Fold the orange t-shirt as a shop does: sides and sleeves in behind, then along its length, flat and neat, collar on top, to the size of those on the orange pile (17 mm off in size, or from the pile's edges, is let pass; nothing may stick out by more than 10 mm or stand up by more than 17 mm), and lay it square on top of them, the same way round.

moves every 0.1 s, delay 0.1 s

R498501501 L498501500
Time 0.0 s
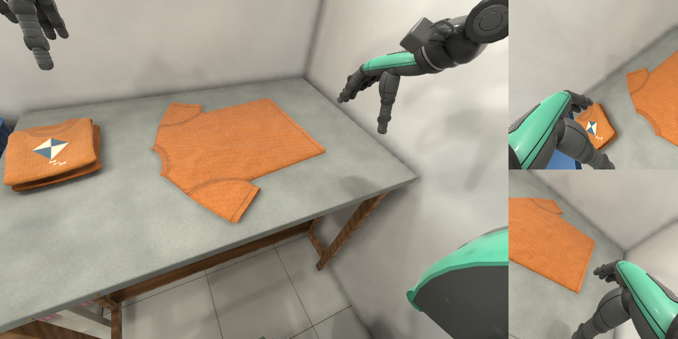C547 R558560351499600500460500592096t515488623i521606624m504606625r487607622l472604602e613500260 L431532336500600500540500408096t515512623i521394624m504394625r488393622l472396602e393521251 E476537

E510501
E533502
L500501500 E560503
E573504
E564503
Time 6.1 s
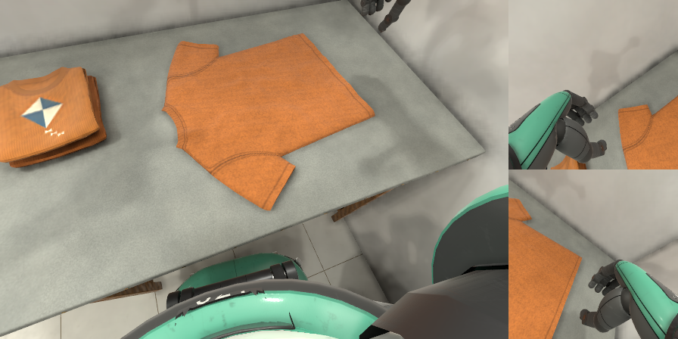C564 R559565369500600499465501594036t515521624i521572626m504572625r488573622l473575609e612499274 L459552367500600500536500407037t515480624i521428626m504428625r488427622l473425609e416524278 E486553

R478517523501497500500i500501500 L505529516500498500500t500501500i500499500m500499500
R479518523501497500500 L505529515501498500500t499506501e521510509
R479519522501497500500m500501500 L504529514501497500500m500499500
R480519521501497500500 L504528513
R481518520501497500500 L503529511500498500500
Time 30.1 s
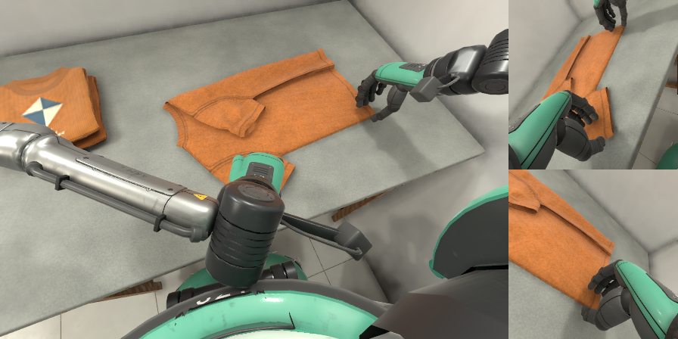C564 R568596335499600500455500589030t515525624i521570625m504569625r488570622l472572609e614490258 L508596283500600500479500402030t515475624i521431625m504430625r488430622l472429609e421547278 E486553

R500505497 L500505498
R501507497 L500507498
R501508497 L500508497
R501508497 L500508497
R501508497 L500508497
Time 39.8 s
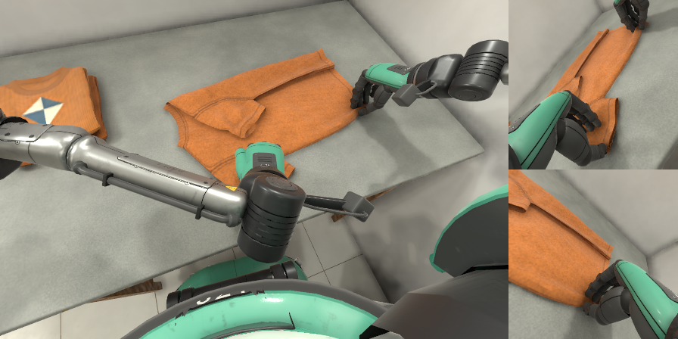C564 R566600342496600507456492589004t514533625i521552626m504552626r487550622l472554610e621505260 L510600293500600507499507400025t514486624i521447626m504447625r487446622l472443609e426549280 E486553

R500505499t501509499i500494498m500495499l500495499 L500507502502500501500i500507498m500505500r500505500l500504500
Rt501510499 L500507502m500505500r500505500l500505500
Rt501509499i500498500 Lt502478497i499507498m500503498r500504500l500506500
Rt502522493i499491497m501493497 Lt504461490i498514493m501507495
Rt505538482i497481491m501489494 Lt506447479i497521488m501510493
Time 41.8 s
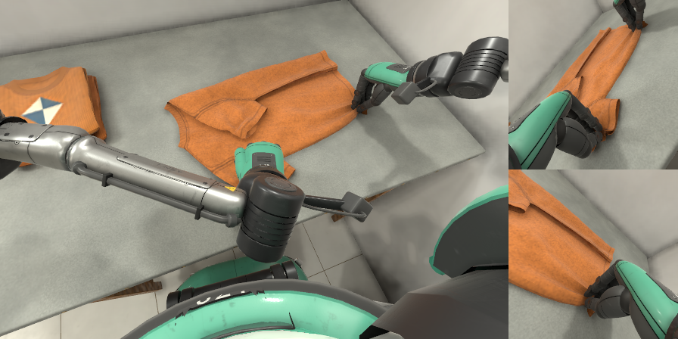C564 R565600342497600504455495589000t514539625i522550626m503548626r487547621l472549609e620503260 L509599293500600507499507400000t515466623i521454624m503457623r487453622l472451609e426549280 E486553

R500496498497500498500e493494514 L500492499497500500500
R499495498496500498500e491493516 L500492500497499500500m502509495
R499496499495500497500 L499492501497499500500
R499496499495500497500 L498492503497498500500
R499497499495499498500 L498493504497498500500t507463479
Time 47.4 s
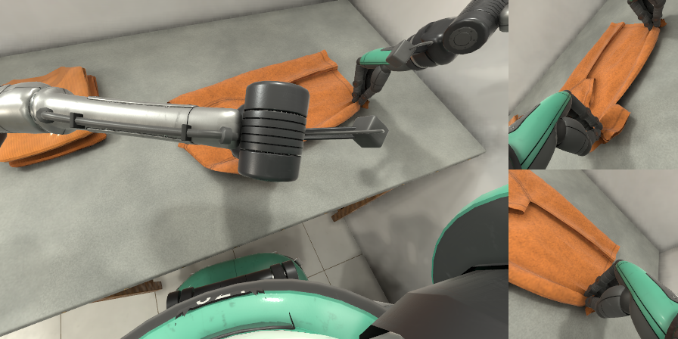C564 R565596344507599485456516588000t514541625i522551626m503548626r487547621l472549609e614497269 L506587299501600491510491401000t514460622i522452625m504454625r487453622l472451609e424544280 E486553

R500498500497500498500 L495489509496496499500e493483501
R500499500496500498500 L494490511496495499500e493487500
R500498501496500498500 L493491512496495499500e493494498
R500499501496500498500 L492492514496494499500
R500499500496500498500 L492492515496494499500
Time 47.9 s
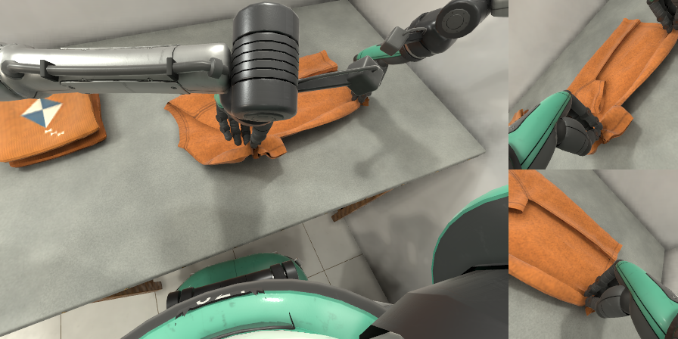C564 R564595345510597478457524587000t514541625i522551626m503548626r487547621l472549609e612498272 L502581306503599484519484403000t514460622i522452625m504454625r487453622l472451609e421538280 E486553

R500499501496500498500 L491494516495494499500
R499499502496500498500 L490494517495494499500
R499499502496500498500 L490496517495493499500
R499499502496500498500 L490498517496493499500
R499500502496500498500 L490502516496493499500
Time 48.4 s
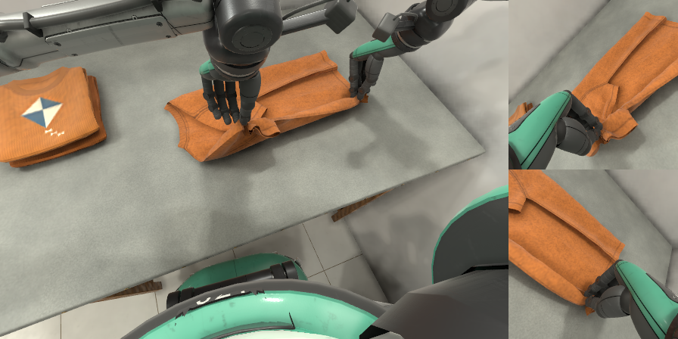C564 R564595347514595471458533584000t514541625i522551626m503548626r487547621l472549609e609498277 L497578315508597476530475408000t514460621i522452625m504453625r487453622l472451609e420538280 E486553

R499500502496500498500 L490504516496494498500
R500500501496500498500 L490507515496494498500
R499501502497500498500 L490509514496493498500
R499501502497500498500 L491510513496494498500
R499501502496500498500 L492511513496494498500e501503500
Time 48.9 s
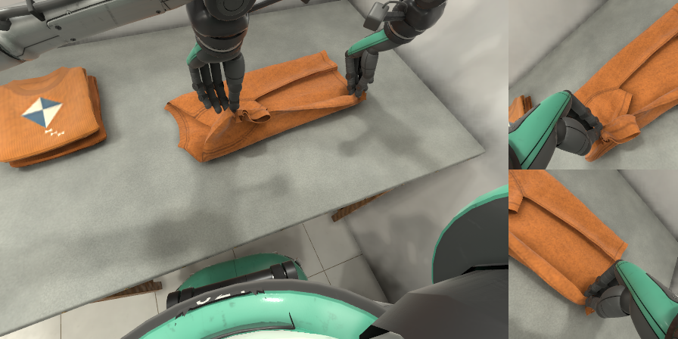C564 R563595349518592464459540582000t514541625i522551626m503549626r487547621l472549609e605497282 L492582323514594469539466415000t514460621i522452625m504453625r487453622l472451609e419540279 E486553

R500501501496500498500 L493511511496495499500
R500502500497500498500 L494511509497496499500
R500501500497500498500 L495512507497496498500
R499501500497500498500 L495513506497496498500
R500501501498500499500 L495513504497497498500
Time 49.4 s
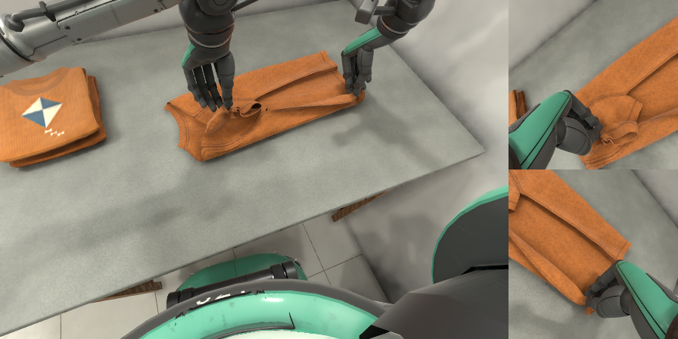C564 R562595350521588458460547579000t514541624i522551626m503549626r487547621l472549609e601498286 L489588329520591464545459421000t514459621i522452625m504453625r487453622l472451609e419542279 E486553

R501502500498500499500 L496512503498498499500
R501502500498500499500 L497510503498498499500
L498508502
L499505500499499499500
R501500498500500499500
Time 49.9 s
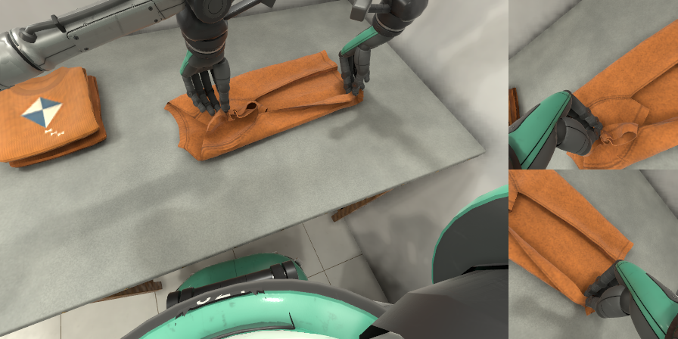C564 R562596350522587455461550577000t514541624i522551626m503549626r487547621l472549609e600498288 L488593331523589461546455424000t514459621i522452625m504453626r487453622l472451609e419544278 E486553

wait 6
L500500499
R502500498
hold
R501500498
hold
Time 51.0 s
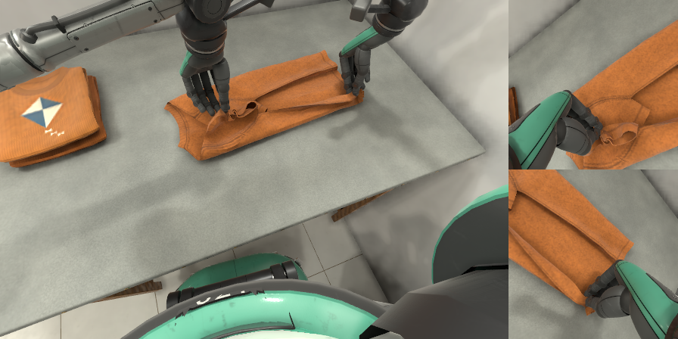C564 R562596350522587455461550577000t514541624i522551626m503549626r487547621l472549609e600498288 L488592331523589461546455424000t514459621i522452625m504453626r487453622l472451609e419544278 E486553

hold
R500500500 L499501500
R499501503499500500500 L498502502499500499500
R498501505498500499500 L497503504
R497501506498500499500 L496504506498500499500
R497501507498500499500 L496504506498500499500
R497500507 L496503505498500499500
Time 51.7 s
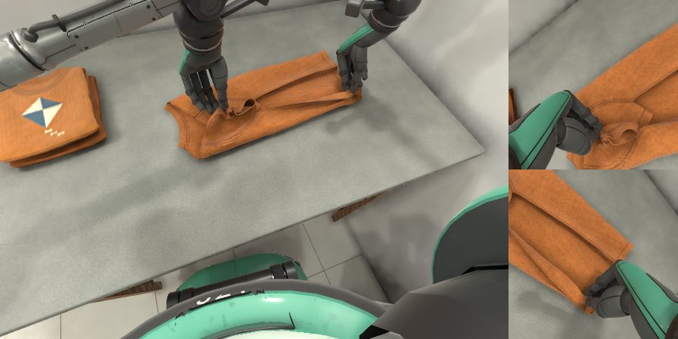C564 R561596353523585453462553576000t514541624i522551626m503549626r487547621l472549609e596499292 L486594333525588459546452425000t514459621i522452625m504453626r487453622l472451609e420545278 E486553

R497501505499500499500 L496503504
R498500504499500499500 L497502504499500499500
R499500501
R500500499
L500501498
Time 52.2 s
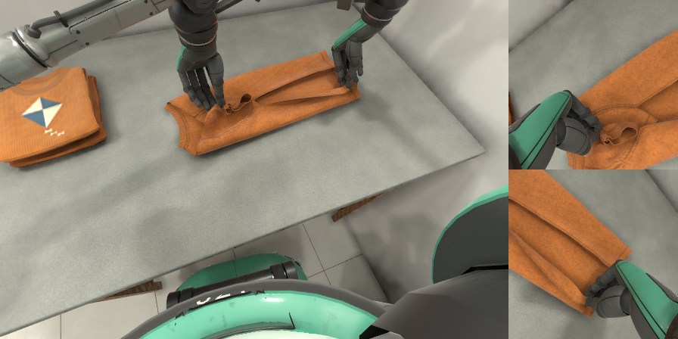C564 R560597356524584451462555575000t514541624i522551626m503549626r487547621l472549609e593500295 L485594336526587457545450426000t514459621i522452625m504453626r487453622l472451609e420545278 E486553

hold
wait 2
R501500498501500501500t507539476i496475487m502489493r500502501l500502501 L500500498501500501500t505471484i496521489m501509494r500498500l500498501
R502499498503500501500t503518490i498492495m501502497r499509501l498509502 L501499498503501502500t503488495i499501499m500496498r499489501l499490502
R502499497505500502500t501491499i499512499m500515499r499519501l499519501 L501499498504501502500t501510502i500485501m499482500r499476502l499479501
R501499497505500503500t500480500i499518500m498518499r500520500l501520500 L501499498504500502500t500519503i499483500m498480500r500483500l500477500
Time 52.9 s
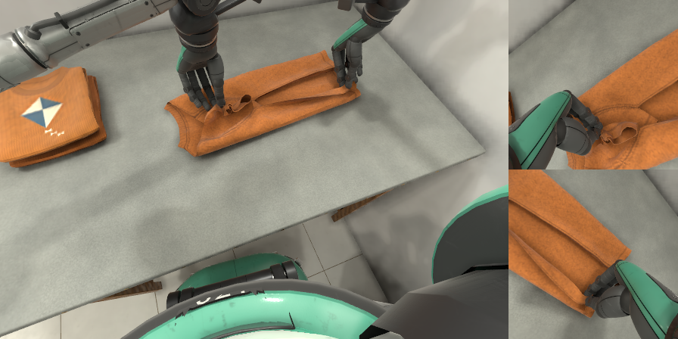C564 R560596356523585454462552576000t515543623i522554626m505553626r487553622l471554610e595500293 L485594336524588459545453424000t515458621i522449626m505449626r487447622l471445610e420545278 E486553

R502498497506500503500t501477502i499518499m500517500 L501498497505500503500t501523504i499479499m499483499r501492499l501485499
R502498497507500503500t500485501r501508499l501508499 L502498497506501504500t500513502i499487500m500490500r501495498l502494499
R502498496507500503500t500496500i500503499m500504500 L502498497506501504500t500504501i500494500m500496500l501499499
R501499496507500503500i500499500 L502498497506501503500
R501499496507500503500t500501500 L501498498506501503500t500499500i500501500r500498500e501496501
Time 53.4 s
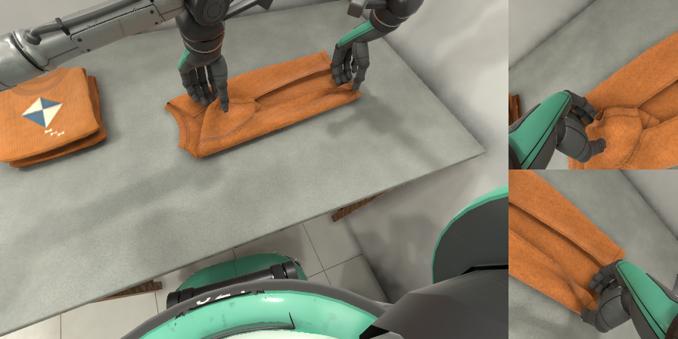C564 R560596356518592464459540582035t515522624i521572625m504572625r488571622l472573609e601499288 L485593335519593468547463420035t515478625i521428625m504429625r488430621l472427609e419544278 E486553

R501498497506500503500 L501499498506501503500
R502498497506501503500 L501499497505501503500
R502499496506500503500 L501499497504501503500
R501499497505500502500 L501499498504500503500
R501499497503500501500 L501500498503500502500
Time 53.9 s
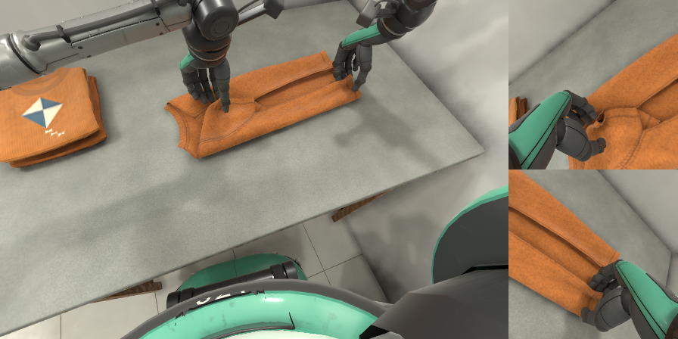C564 R560595356512596475457528586034t515522624i521571625m504572625r488572621l472574609e606499283 L486593335513596477547473416034t515478625i521429625m504429625r487429621l472426609e419542278 E486553

R500500497502500501500
hold
R501500498500500500500
hold
hold
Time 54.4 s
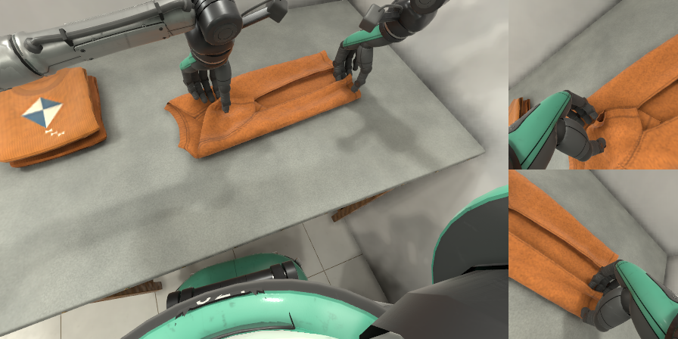C564 R560595356511597477456526586034t515522624i521571625m504572625r488572621l472574609e606499282 L486593335512597479547476415034t515478625i521429625m504429625r487429621l472426609e419542278 E486553

R501499499 L500500499502500501500
R500498500501500500500 L500501500503501502500
R499497501 L499502501504501502500
R499497501502500501500 L499502502505501502500
R499496502502500501500 L498502503506501503500
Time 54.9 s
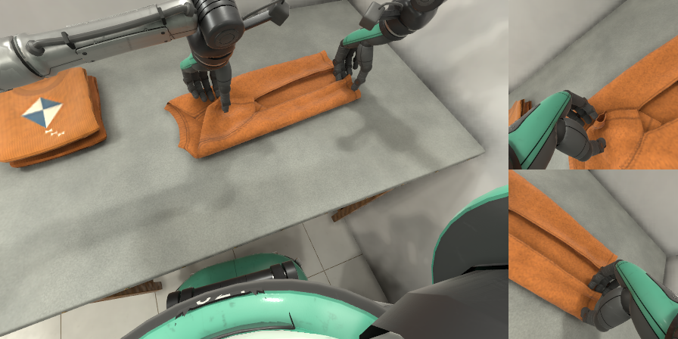C564 R559594357511597478456525586034t515522624i521571625m504572625r488572621l472574609e606499282 L485593336509598483547481414034t515478625i521429625m504429625r487428621l472426609e418542278 E486553

R499496502502500501500 L498502504506501504500
R499495501502500501500 L498502504507501504500
R500495499502500501500 L498502505507501504500
R500494499503501501500 L497502506508502504500
R500493499503501501500 L496502507508502504500
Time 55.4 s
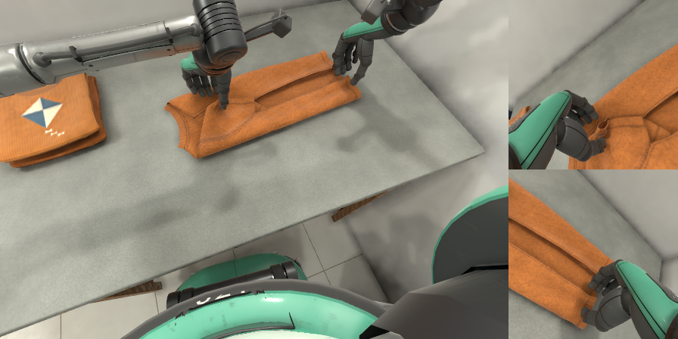C564 R559592359509598481456521587034t515522624i521571625m504572625r488572621l472574609e607499281 L484594340502600495546495411034t515478625i521429625m504429625r487428621l472426609e419542279 E486553

R500493499502501501500 L495502508508501504500
R500493498502501501500 L494502510507501504500
R500493498503501501500e494496505 L494501513506501503500e502497502
R500493498503502501500 L493500515505501502500
R500492498502502501500 L491500515504501501500
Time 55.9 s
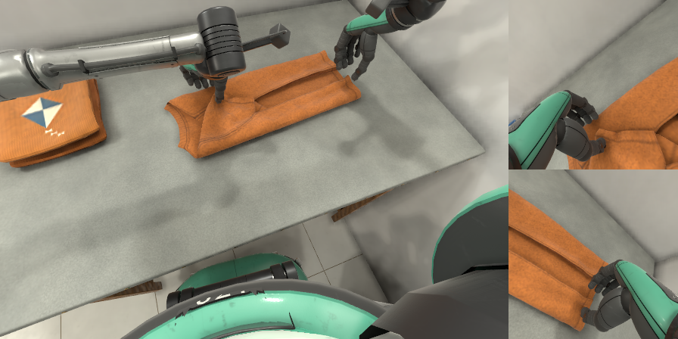C564 R558588359506599486457515589034t515522624i521571625m504572625r488572621l472574609e608497279 L481595346496600508544509410034t515478625i521429625m504429625r487428621l472426609e418540279 E486553

R500492497502502501500 L491499515503502501500
R500493497502502500500 L494496512
R500492498502502500500 L496493508501502500500
R500493498502502501500 L498489505500503500500
R501493497502502501500 L498485504500503500500
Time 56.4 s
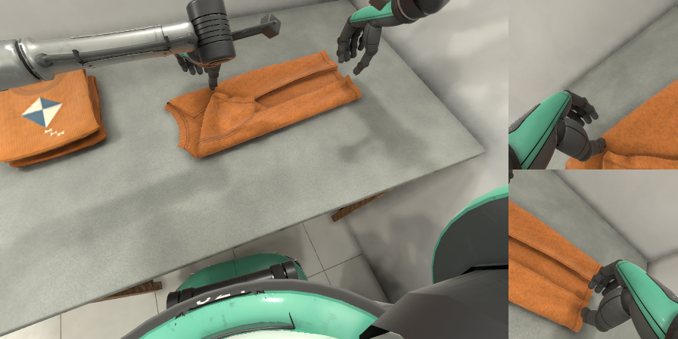C564 R557584359505599489461512591034t515522624i521571625m504572625r488572621l472574609e608495276 L477593353495599511540512409034t515478625i521429625m504429625r487428621l472426609e417539278 E486553

R501494497501502500500 L499483503500502500500
R501494497501502500500 L499484501500502500500
R500496498501502500500 L500486500500502500500e500493501
R500497498 L500488499500502500500
R501498497501501500500
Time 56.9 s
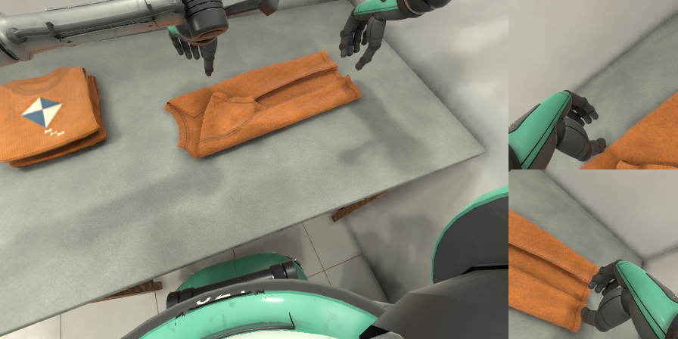C564 R557581359503600491464509593034t515522624i521571625m504572625r488572621l472574609e608493275 L477584355495599511536512408034t515478625i521429625m504429625r487428621l472426609e416534278 E486553

L500498499
hold
R501500498
hold
R502500497 L500500498
R506500495499502500500e500506506
R511501492498505501500e506511502
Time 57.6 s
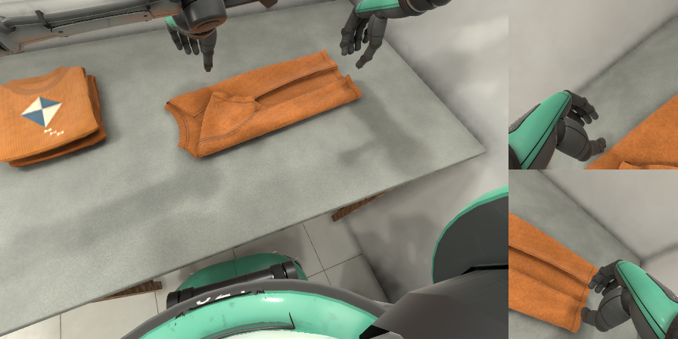C564 R558581359503600492465509593034t515522624i521571625m504572625r488572621l472574609e609494273 L477583355495599511536512407034t515478625i521429625m504429625r487428621l472426609e416534278 E486553

R515501490498507501500e512518498
R518502488499509500500e516525495
R519503486499511500500e516527493
R518503485499513501500e515530492
R516502486499514501500e513532493
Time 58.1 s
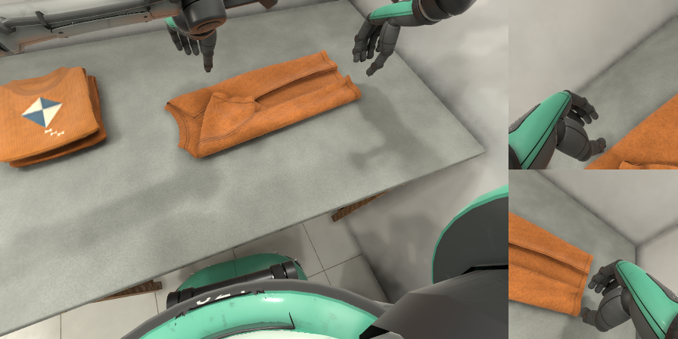C564 R565582354500599488480511597034t515522624i521571625m504572625r488572621l472574609e620508266 L477583355495599511536512407034t515478625i521429625m504429625r487428621l472426609e416534278 E486553

R512502488500515501500e509529496
R507501490502516502500e504518499
R497496493504515502500e502520504
R504484501510511496500e504562505
R509491497507517500500e499596500
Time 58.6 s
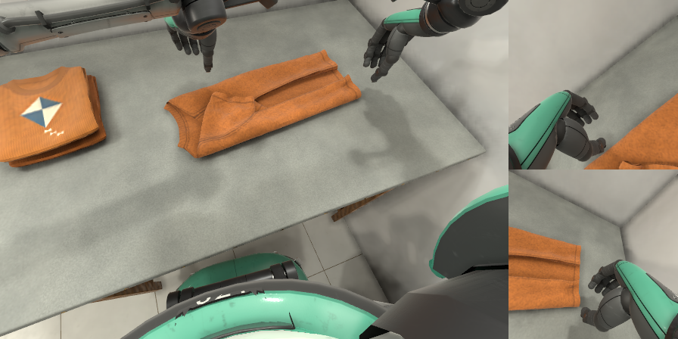C564 R565581353495600493506507600034t515522624i521571625m504572625r488572621l472574609e624528264 L477583355495599511536512407034t515478625i521429625m504429625r487428621l472426609e416534278 E486553

R499506490502519511500e490577500
R487506491502513510500e488540507
R490496496504509505500e488524511
R495493498504507503500e490517510
R498498498502504502500e492512509
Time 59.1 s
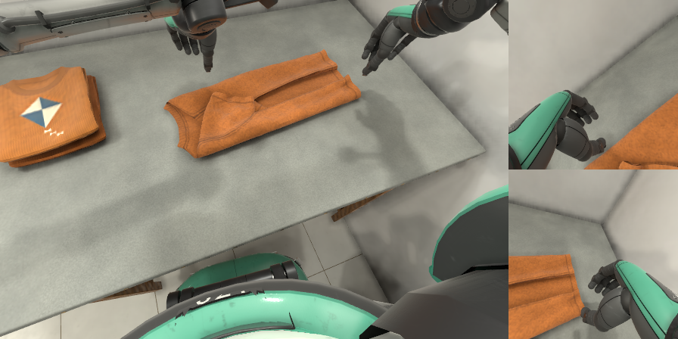C564 R562579353485599504530501595034t515522624i521571625m504572625r488572621l472574609e620552264 L477583355495599511536512407034t515478625i521429625m504429625r487428621l472426609e416534278 E486553

hold
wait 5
R502501497
hold
hold
R501501497
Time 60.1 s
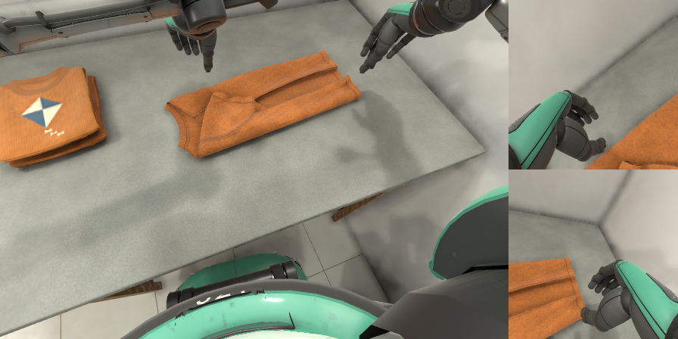C564 R561578354484599505532500595034t515522624i521571625m504572625r488572621l472574609e619553264 L477583355495599511536512407034t515478625i521429625m504429625r487428621l472426609e416534278 E486553

R500501498 L499501499 B500500499
R499501499 L497501498 B500500497
R498501500500499500500 L495500498501499500500 B499500495
R496500501 L493500498501498500500 B499500494
R494500501500498500500 L492500497500498500500 B499500492
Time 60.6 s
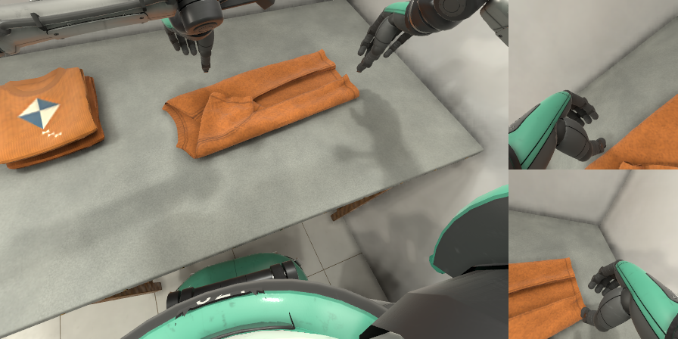C564 R559578355484599505531500595034t515522624i521571625m504572625r488572621l472574609e618553266 L475583355495599512537513408034t515478625i521429625m504429625r487428621l472426609e415534277 E486553

R492501502500498500500 L490500497500498500500 B499500491
R490501503500498500500 L488501497500498500500 B499500489
R488500504501497501500 L487500497500497500500 B499500487
R486500505501497501500 L486500497500497500500 B498500486
R485501505500497500500 L484500496500497500500 B498500485
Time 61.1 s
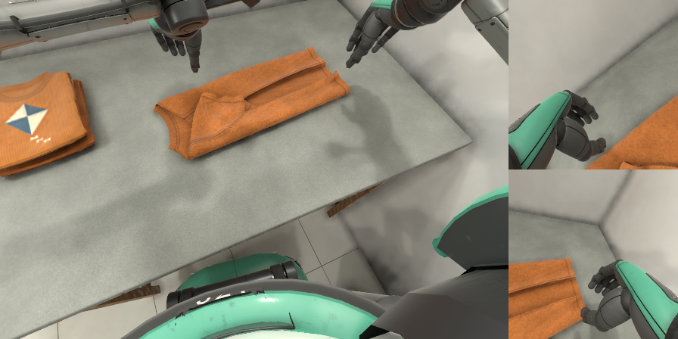C564 R553578358483598505527500596034t515522624i521571625m504572625r488572621l472574609e614557272 L468583354495599511541513410034t515478625i521429625m504429625r487428621l472426609e411535275 E486553

R483501505500497500500 L483500495500497500500 B498500483
R481501506500497500500 L481500495500496500500e493499496 B498500481
R480501507500496500500 L480501495500496500500 B498500481
R479500506501496501500 L479500495500496500500 B498500480
R478501506501496501500 L478500494500496500500 B498500479
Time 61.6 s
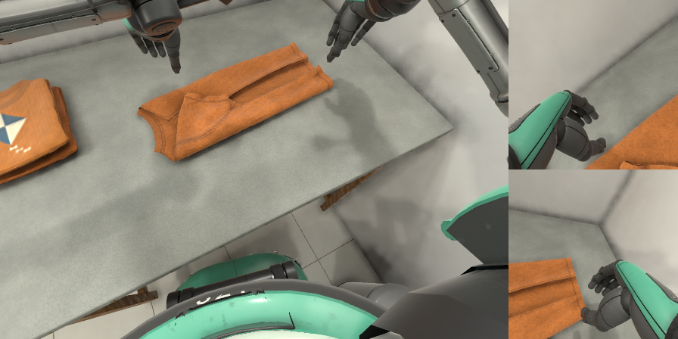C564 R542578362483598503520500598034t515522624i521571625m504572625r488572621l472574609e606562280 L458583352494599511547513413034t515478625i521429625m504429625r487428621l472426609e404534271 E486553

R477501506500495500500 L478501493500495500500 B497500477
R476501507500495500500 L477501493500495500500 B497500477
R475500506500496500500 L477500493500495500500 B497500476
R474500505500496500500 L476500492500495500500e491499492 B498500476
R474501506500495500500 L476501491499495500500e492498492 B497500476
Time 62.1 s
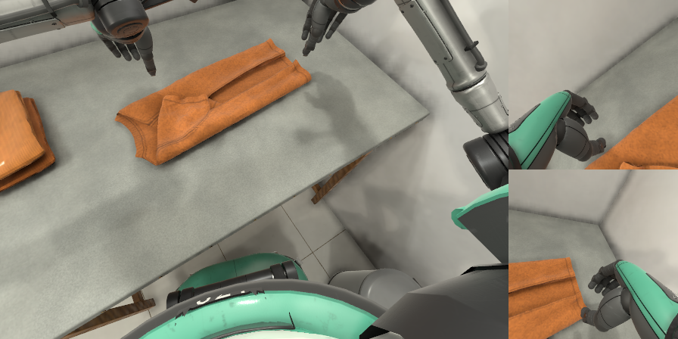C564 R528578366483599501511500599034t515522624i521571625m504572625r488572621l472574609e595566288 L445583349493599511555513418034t515478625i521429625m504429625r487428621l472426609e397534265 E486553

R473501505501495501500 L476500491499495500500 B497501476
R473500504501495501500 L477500490500495500500 B497501475
R473500504500495500500 L476501489500495501500 B497500475
R473501504500495500500 L476501490500495501500 B497500476
R474501503500495500500 L478500490500495500500 B498500476
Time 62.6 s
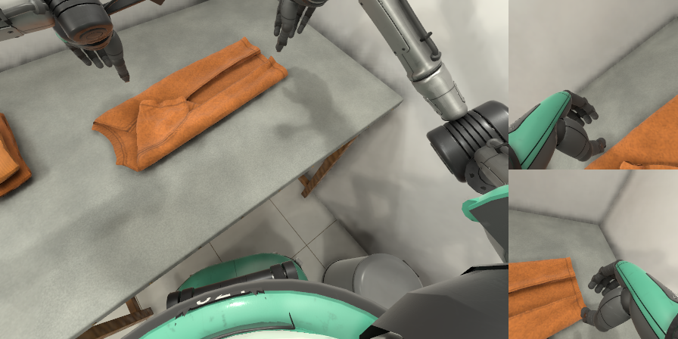C564 R513579369483599500502501600034t515522624i521571625m504572625r488572621l472574609e584567294 L432583344492599510562513423034t515478625i521429625m504429625r487428621l472426609e391534258 E486553

R474500502501496500500 L478500489500496500500 B498500476
R475500502501496501500 L479501489500496500500e493500491 B497500477
R476501501500496501500 L480501489500495500500e494498492 B497501478
R477500500500496500500 L481500488500495500500 B497501479
R477500500500496500500 L481500489500496500500 B498500480
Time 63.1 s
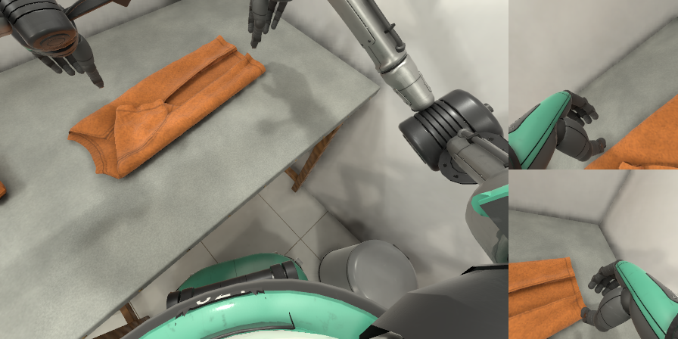C564 R500579370483599499494500600034t515522624i521571625m504572625r488572621l472574609e574567299 L421583339491599509569513429034t515478625i521429625m504429625r487428621l472426609e385533251 E486553

R478501500500496500500 L482501489500497500500 B498500480
R480501500500496500500e483495508 L484500490500497500500 B498500481
R482500499501497501500 L485500491500496500500 B498500483
R483499498501497501500 L487500491500496500500 B498500485
R485500499500497500500 L489500491500497500500 B498500486
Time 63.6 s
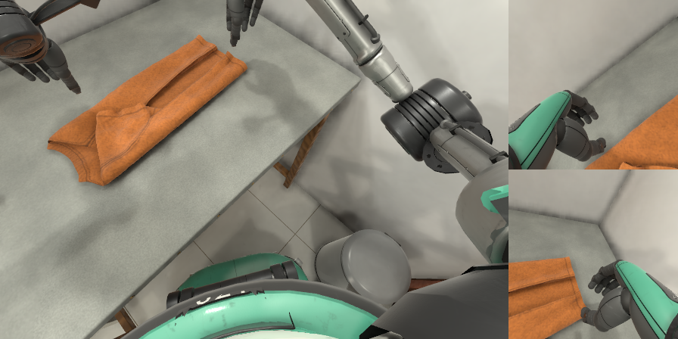C564 R489578371483598498487500599034t515522624i521571625m504572625r488572621l472574609e567565301 L413583334491599509573512433034t515478625i521429625m504429625r487428621l472426609e382533244 E486553

R487500499500497500500 L489501492500498500500 B499500488
R488500498 L491501493500498500500 B499501489
R490501498500499500500 L492501494 B499501491
R492501498500499500500 L494500494500499500500 B499500492
R494500498 L495500495500499500500 B499500494
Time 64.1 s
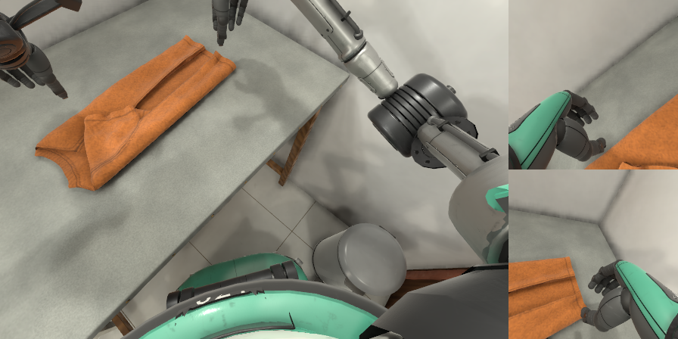C564 R483578370483599497483500599034t515522624i521571625m504572625r488572621l472574609e563564303 L408583331491599508575512436034t515478625i521429625m504429625r487428621l472426609e380533240 E486553

R497500499500499500500 L498500497 B499500496
R498500499 L499500498500499500500
hold
hold
hold
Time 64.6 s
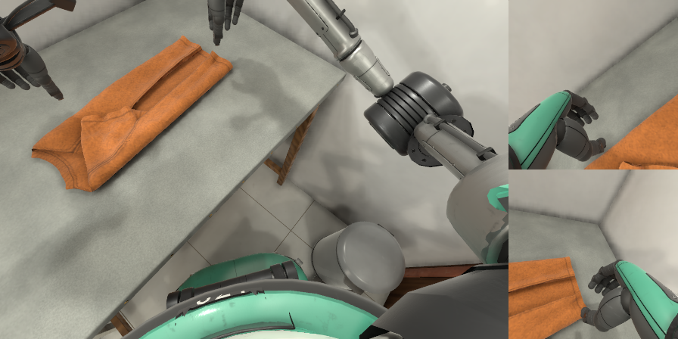C564 R481578371483599497483500598034t515522624i521571625m504572625r488572621l472574609e562564303 L407583331491599508576512437034t515478625i521429625m504429625r487428621l472426609e380533239 E486553

hold
E506499
E528497
E561493
E593490
E612488
E613488
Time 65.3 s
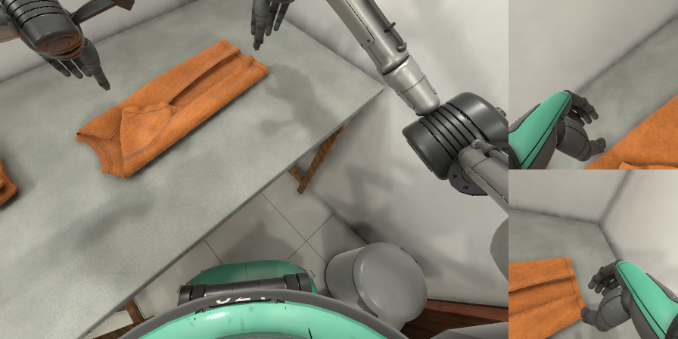C563 R517579370483599501508500600034t515522624i521571625m504572625r488572621l472574609e578564284 L435583351493599510558512419034t515478625i521429625m504429625r487428621l472426609e385534269 E501551

E595490
E562494
hold
hold
hold
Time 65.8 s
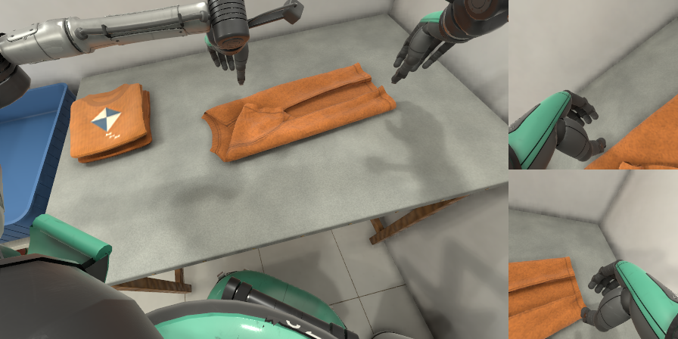C559 R569580352485599507546500589034t515522624i521571625m504572625r488572621l472574609e592565250 L485584366497599512522512403034t515478625i521429625m504429625r487428621l472426609e408535309 E524549

hold
hold
hold
R499501498t500499500i500501500r500501500l501501500 L501500500500504500500t500501500i500499500m500499500r500499500l500499500
R499502498 L503500501500507500500
R500503498500499499500 L504500502500510500500
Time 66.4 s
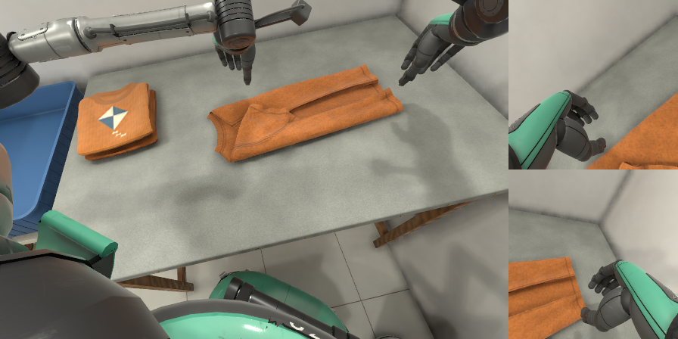C559 R569580352485599508546500589035t515522624i521571625m504572625r488573622l473574609e592565249 L487584366498599512517512402035t515478625i521428625m504428625r487428621l472426609e408534310 E524549

R500503499 L505499503499512499500
R499503499 L507499504499513499500
R499503499500499500500 L509499504499514499500
R499504498500499499500 L510499504499516499500
R500504498500499499500 L512499505500516499500
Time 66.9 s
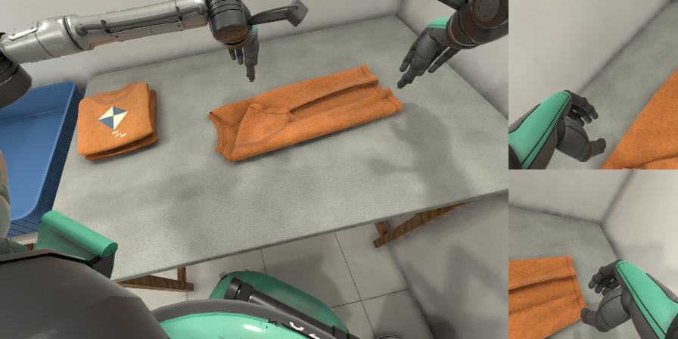C559 R570582352486599507545500589035t515522624i521572625m504572625r488573622l473575609e592566249 L492583369502599510491510401035t515478625i521428625m504428625r487428621l472426609e406534308 E524549

R500504498500499499500 L514500505500517499500
R500505499500499499500 L516500505499517499500
R499505499500499499500 L518499506499518500500
R499505499500498499500 L519499506499518500500e517499510
R500505498 L521499505499517499500e518499510
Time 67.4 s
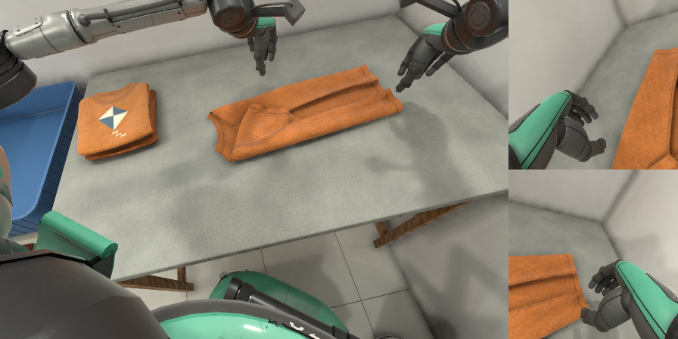C559 R569584352488599507543499590035t515522624i521572625m504572625r488573622l473575609e592566248 L501583372505600507460508409035t515478625i521428625m504428625r487428621l472426609e409534310 E524549

R500506498500499499500 L523499505499517499500e521501511
R500506498500499499500 L524500505500517499500e524503512
R500506499500498499500 L525501505500516500500
R500505499 L526500505499515500500
R499505499500499499500 L527500505499515500500
